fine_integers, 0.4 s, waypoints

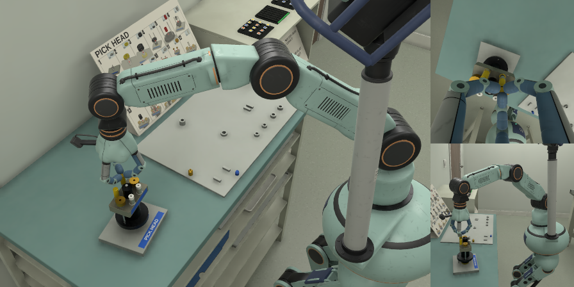R 396 495 180, 0 0 -100, 21 -98 0, 7, tips 0 -12 132, 10 5 132, -10 6 133. Base. Camera -285 889 1041, 49 -52 -70, -72 -69 1
39583,49477,17990,31221,3314,21,714,0,-1232,13243,995,515,13218,-967,563,13260,0,0,0

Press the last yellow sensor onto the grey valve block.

39631,49426,17708,31427,3336,-231,0,0,-309,12540,-97,-171,12317,43,-312,12265,8,-18,0
